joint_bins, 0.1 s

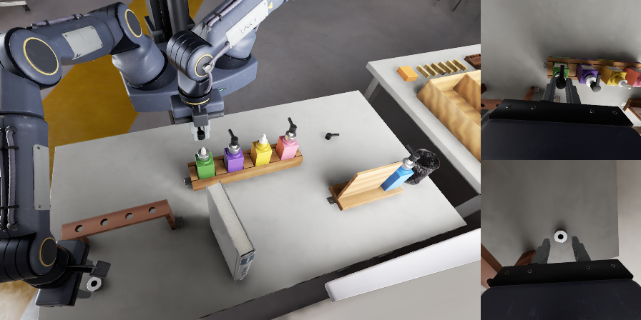R joints 23 60 0 47 -20 65 -83, 606 -448 54, 0 0 -100, 92 -39 0, 44. L joints -18 55 39 86 -47 72 -117, 415 -97 184, 0 0 -100, 18 98 0, 18. Torso joints 541. Base. Camera 826 -215 693, -48 28 -83, 44 90 5

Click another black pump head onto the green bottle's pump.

128 128 128 128 128 128 128 101 128 132 127 121 127 129 124 15 128 128 128 128
